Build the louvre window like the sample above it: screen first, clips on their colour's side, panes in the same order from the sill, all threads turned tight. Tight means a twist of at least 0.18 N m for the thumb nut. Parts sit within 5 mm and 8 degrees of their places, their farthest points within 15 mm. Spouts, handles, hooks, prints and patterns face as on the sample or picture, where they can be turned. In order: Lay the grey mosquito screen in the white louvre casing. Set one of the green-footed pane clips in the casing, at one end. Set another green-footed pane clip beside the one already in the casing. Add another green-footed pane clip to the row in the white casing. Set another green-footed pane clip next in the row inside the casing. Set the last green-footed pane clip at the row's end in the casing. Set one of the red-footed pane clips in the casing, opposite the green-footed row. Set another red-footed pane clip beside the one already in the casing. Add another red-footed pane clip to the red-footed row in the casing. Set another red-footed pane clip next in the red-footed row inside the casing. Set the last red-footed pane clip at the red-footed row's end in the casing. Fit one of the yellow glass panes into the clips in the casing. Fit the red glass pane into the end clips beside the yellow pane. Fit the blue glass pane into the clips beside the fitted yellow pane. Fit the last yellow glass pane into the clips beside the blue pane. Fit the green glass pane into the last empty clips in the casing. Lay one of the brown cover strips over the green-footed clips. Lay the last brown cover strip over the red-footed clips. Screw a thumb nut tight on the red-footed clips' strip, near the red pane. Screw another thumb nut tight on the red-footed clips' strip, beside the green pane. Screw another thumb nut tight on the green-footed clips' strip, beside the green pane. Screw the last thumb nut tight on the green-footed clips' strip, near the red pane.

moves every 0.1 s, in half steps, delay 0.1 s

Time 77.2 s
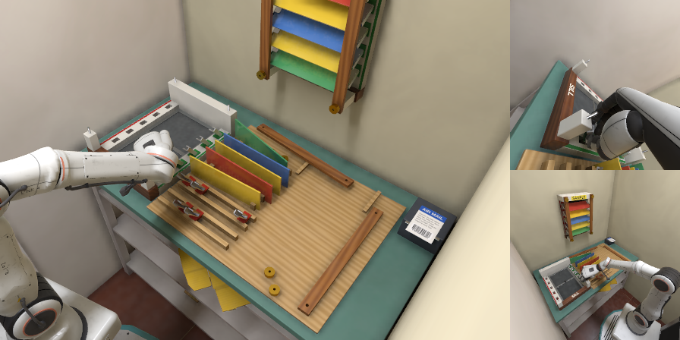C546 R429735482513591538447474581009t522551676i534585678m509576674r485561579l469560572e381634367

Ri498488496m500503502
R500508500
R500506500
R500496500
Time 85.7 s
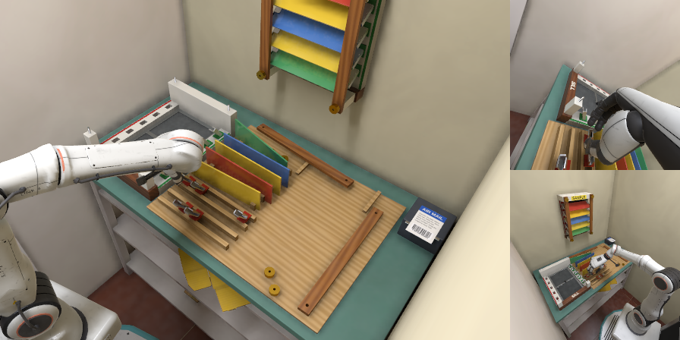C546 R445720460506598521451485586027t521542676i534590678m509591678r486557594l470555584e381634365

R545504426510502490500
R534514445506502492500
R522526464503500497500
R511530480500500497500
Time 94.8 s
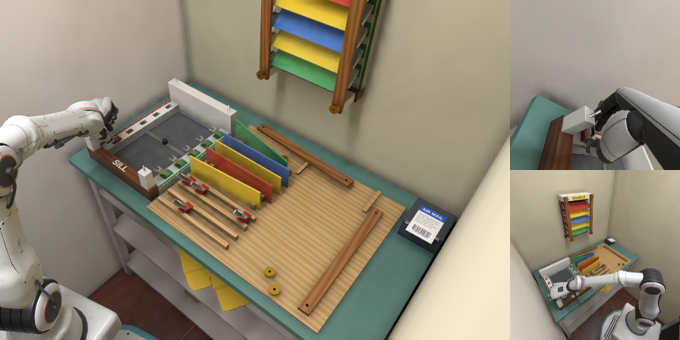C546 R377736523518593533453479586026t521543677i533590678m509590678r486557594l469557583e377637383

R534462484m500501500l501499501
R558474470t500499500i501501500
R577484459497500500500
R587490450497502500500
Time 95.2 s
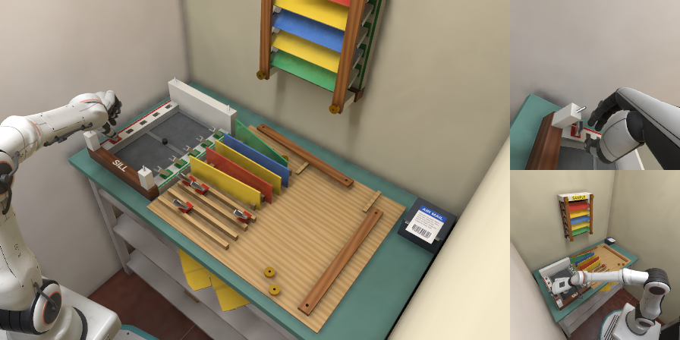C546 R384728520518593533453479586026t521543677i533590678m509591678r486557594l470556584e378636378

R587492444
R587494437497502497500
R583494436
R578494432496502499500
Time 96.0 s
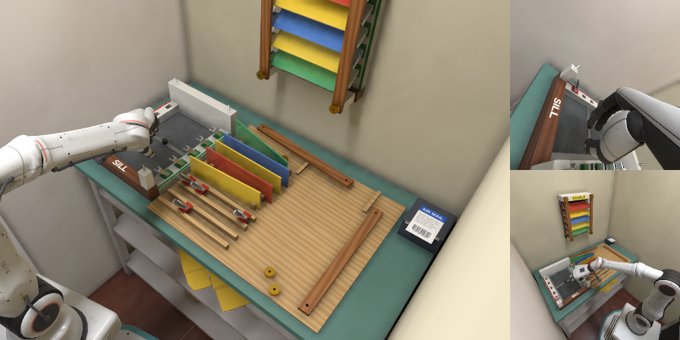C546 R422724491520593531454481587028t521542677i534591678m509591678r486557594l470556584e376634363

R565494416
R559492414494502498500
R555494413
R552492411
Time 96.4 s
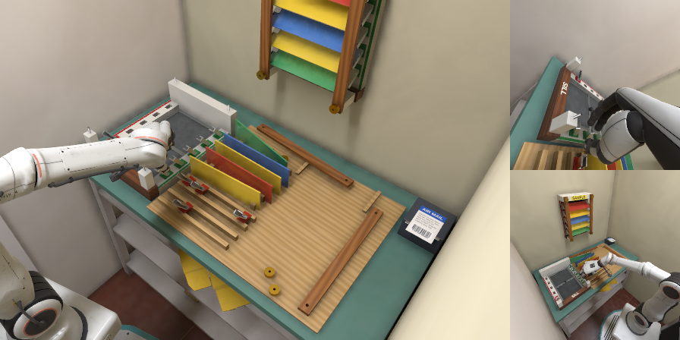C546 R436723473521593529455483587028t521542677i534591678m509591678r486557594l470556584e372634358

R547494410494502498500
R539496421
R530500434
R521508452
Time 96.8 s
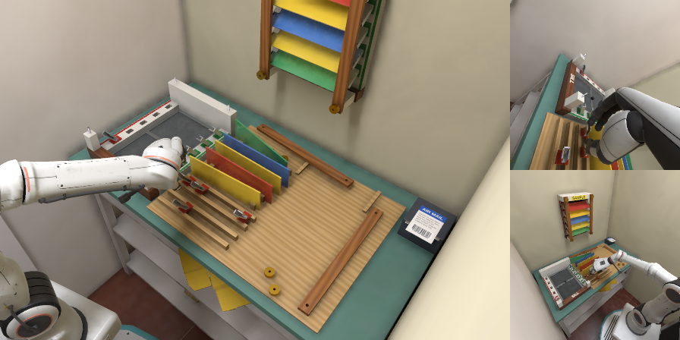C546 R445721455523593528455484588028t521542677i534591678m509591678r486557594l470556584e368634356

R514520467494500501500
R507524482
R502522494
R498512499
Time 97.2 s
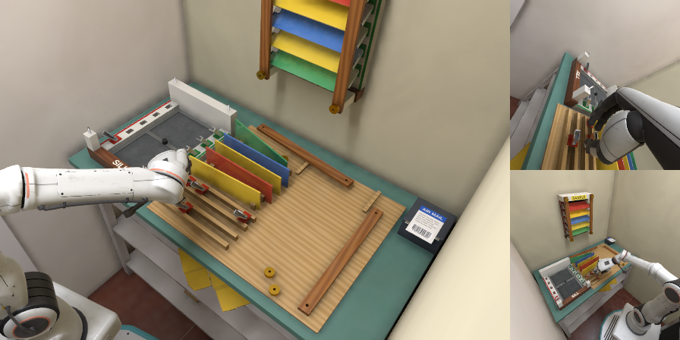C546 R448725449522594526455486588028t521542677i534591678m509591678r486557594l470556584e368634357

R498504499
hold
R500500500
hold
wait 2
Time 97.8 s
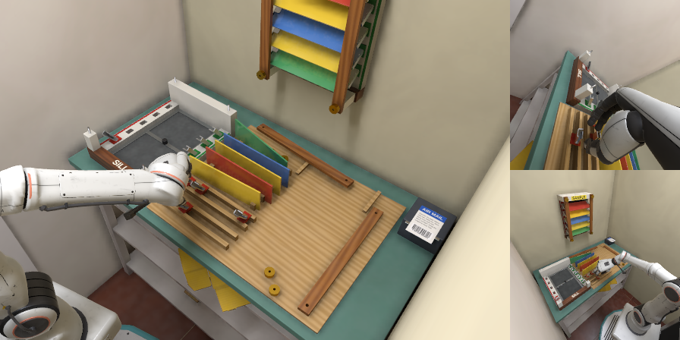C546 R448727449522594526455487588028t521542677i534591678m509591678r486557594l470556584e369634357

hold
hold
R500500500
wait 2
R500502500
R500512500500506500500
R499526502500510500500
R499532502
R500534500501502498500
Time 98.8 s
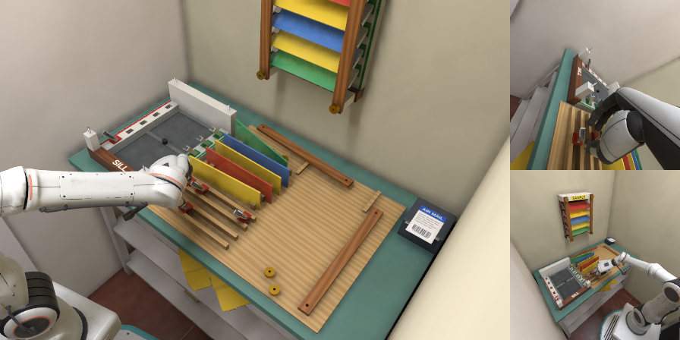C546 R448731449523594524459487590028t521542677i534591678m509591678r486557594l470556584e370634358

R500528500
R498520499
R498508499
hold
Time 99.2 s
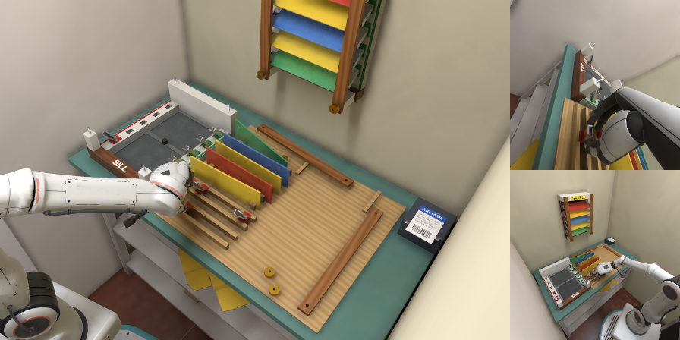C546 R448736449524594525459486590028t521542677i534591678m509591678r486557594l470556584e371634358

hold
Rt500506500i500494500m500495500
Rt500511500i500489500m500489500
Rt500503500i499498500m500499500r500500499
Rt501507498i499497499m500498499r500500497l500500498
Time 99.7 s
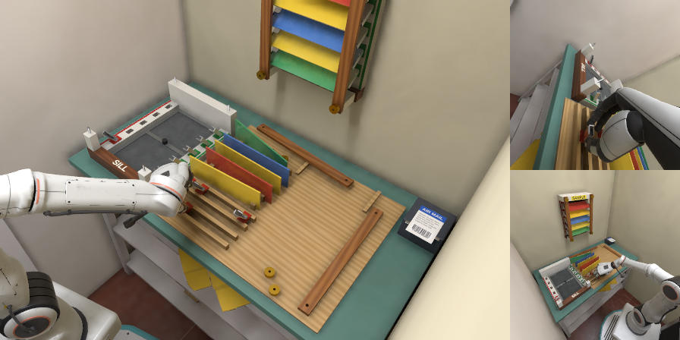C546 R448736449524594525459486590018t521547677i534586678m509586678r486557594l470556584e371634358

Rt502512496i498495498m500497498r500500496l501500496
Rt502514496i499493498m500494498r500500496l501501496
Ri499491497m500495498r500500496l501501496
Ri498490497r500500496l501501497
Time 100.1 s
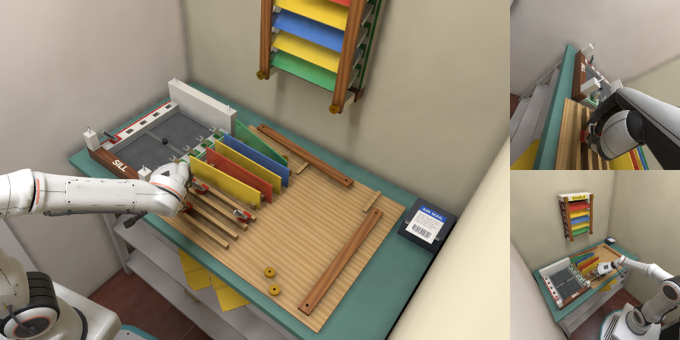C546 R448736449524594525459486590011t521552676i534587678m509581676r486557590l470556581e371634358

Rr500501496l500501497
Ri498489497m500499500r500501496l500501497
Rr500501496l500501497
R500488500
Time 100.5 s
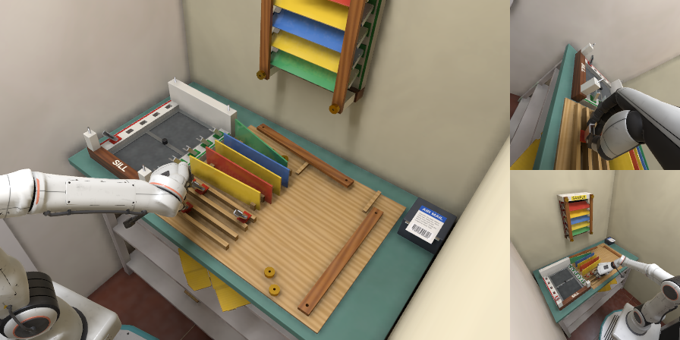C546 R448736449524594525459486590010t520552676i534586678m509579675r486558585l470558577e371634358

R501468498t503512497m500499500r499501497l500501497
R497450503
R491438511i498489497r499502498l500501498
R479436529
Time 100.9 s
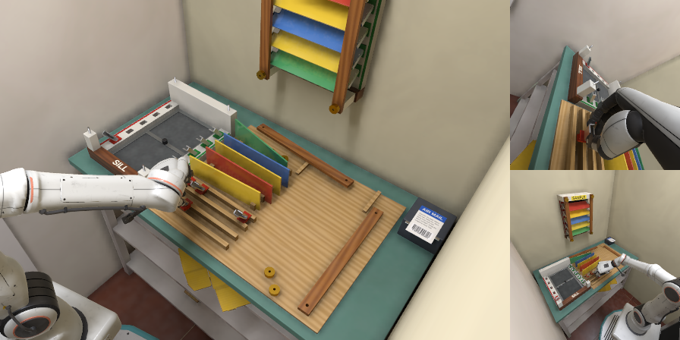C546 R448728450524594525459486590009t520552676i534586679m509578675r486558581l469559573e367635356

R462444554502498501500
R451454573502496501500i497487496r500502498
R443464583502496501500
R440476583502496501500
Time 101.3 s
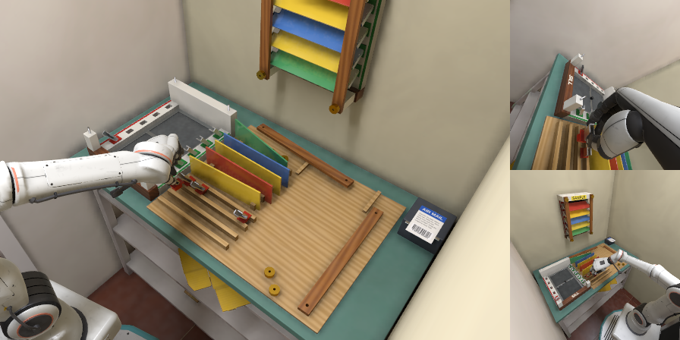C546 R440718460523594525458486590009t520553676i534586679m509578675r486560580l469559572e366635354

R438482586504496501500
R438486589506494502500
R439490587
R439494587506496499500
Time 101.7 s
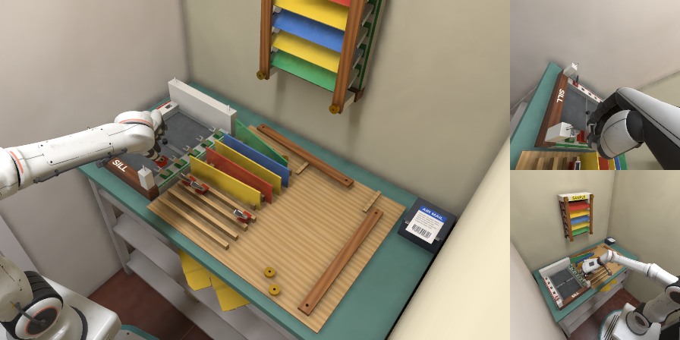C546 R425713482522594526455486588009t520552676i534586679m509578675r486561579l469559572e372634357

R438494586506494499500
R438496586506494502500
R437498591506494502500
R437502591
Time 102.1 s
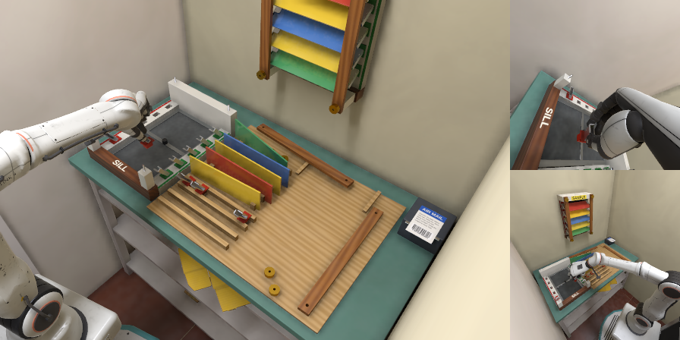C546 R413712498521594528453485587009t520552676i534586679m509578675r486561579l469559572e376634363

R439504587506496502500
R438510586506496502500
R439516587506496502500
R445524577506496499500
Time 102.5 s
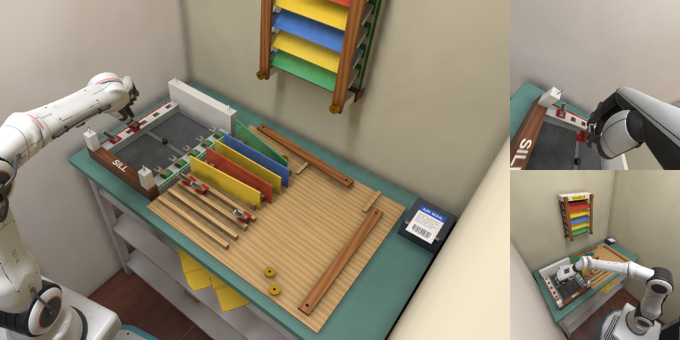C546 R399713518519594530451483585009t520552676i534586679m509578675r486561579l469559572e380636376

R454534566506496499500
R467544548
R481554526504498501500
R494548508
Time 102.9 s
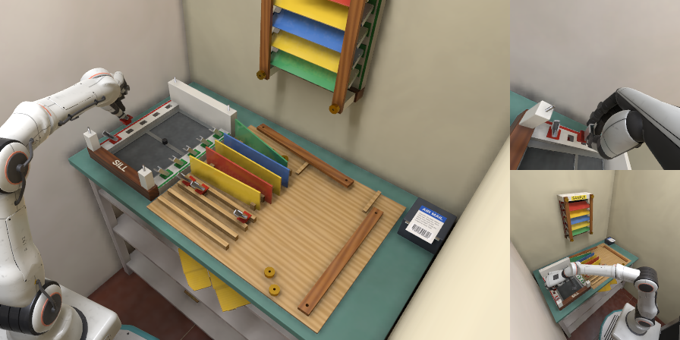C546 R388721533519593531449482584009t520552676i534586679m509578675r486561579l469559572e380639389

R500536500
R501518498
R503506497
Rt504510497
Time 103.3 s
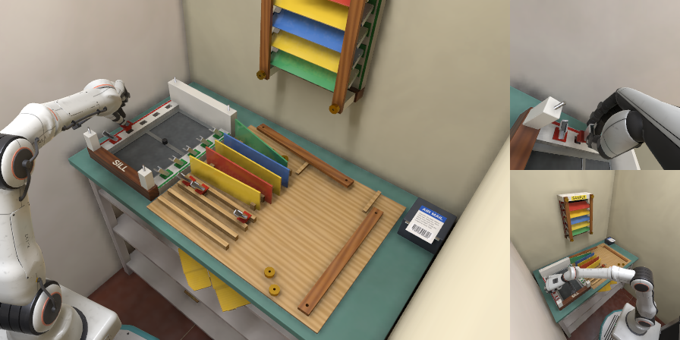C546 R387729535518593533448481583009t520552676i534586679m509578675r486561579l469559572e380640393

hold
hold
hold
hold
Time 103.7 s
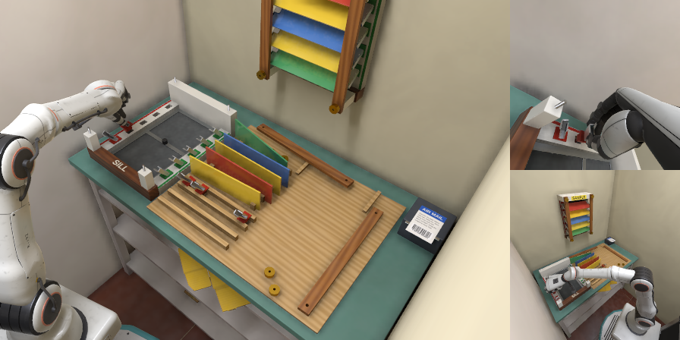C546 R387729535518593533448481583009t521552676i534586679m509578675r486561579l469559572e381640393

hold
R501496496
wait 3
R501504498500502500500
R502510501
R503510503499502502500
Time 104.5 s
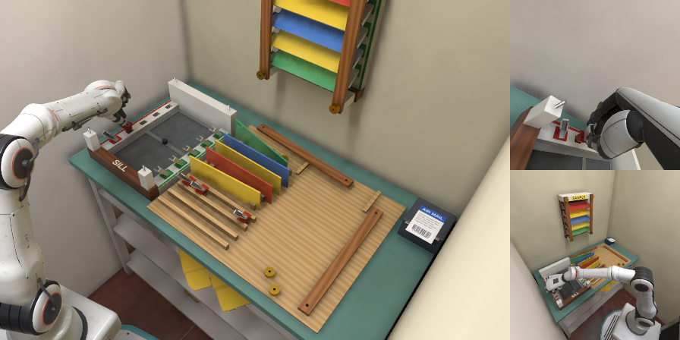C546 R387730535519593532449481584009t521552676i534586679m509578675r486561579l469559572e381640393

R505504504
R502502504
R500504503
R501506498
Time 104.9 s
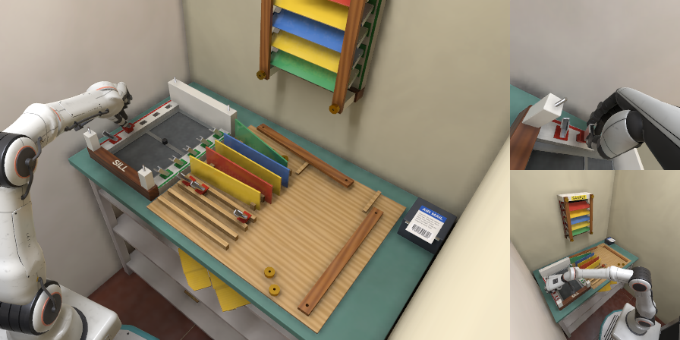C546 R388731536518593532450481584009t521552676i534586679m509578675r486561579l469559572e381641395

R499512494
R499518494
R501518496
R503512497
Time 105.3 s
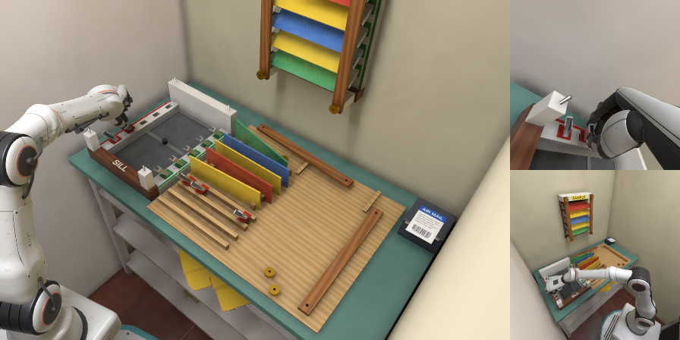C546 R388734536518593532450481584009t521552676i534586679m509578675r486561579l469559572e381641395

hold
Rt503510497i498487495
hold
Rt502508498i498490497
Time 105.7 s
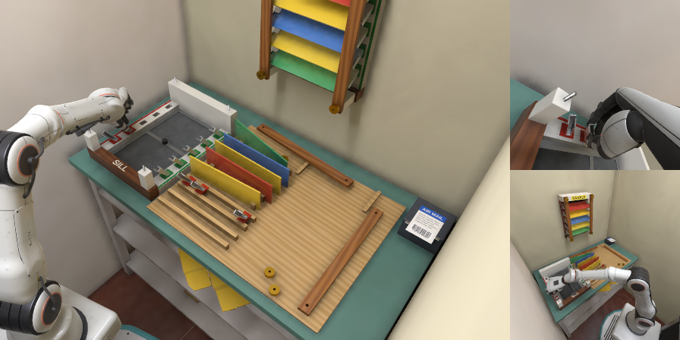C546 R388736536518593532450481584009t521552676i534586679m509578675r486561579l469559572e381642396

Rt501503499i499497499
Rt501500500i500501501
Rt500499500i500502500m500502500
Rt500499500i500502500m500503500
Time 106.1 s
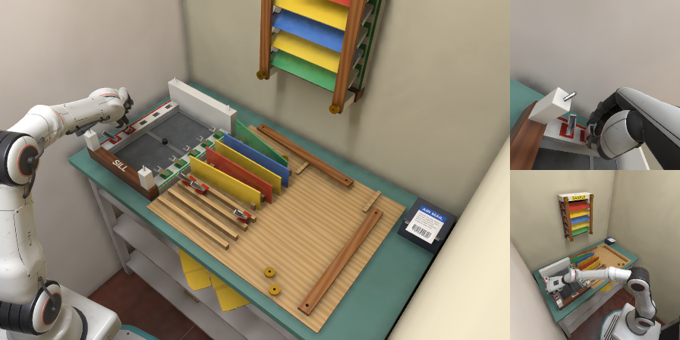C546 R388736536518593532450481584011t520550676i534586679m509578675r486561579l469559572e381642396

Rt500498500i500502500m500504500
Rt501494500i500505500m500506501r500499502l500499502
Rt501494500i500503500m500507502
Ri500501499m500507502r500497508l501497507
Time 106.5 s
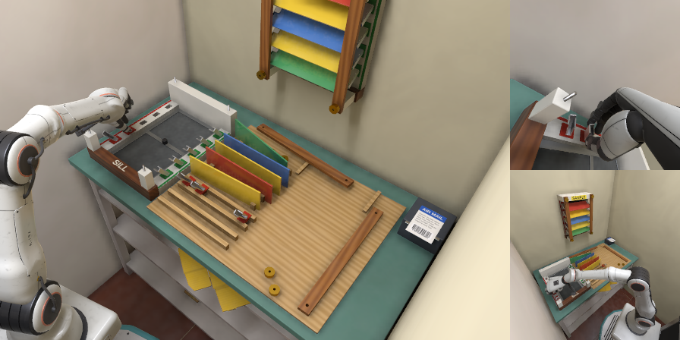C546 R388736536518593532450481584020t521546676i534591679m509584676r486560580l469559573e381642396

Rr500498506l501498504
Ri500499499m500503501r500496506l501498508
Rr500498505
Rl501499505
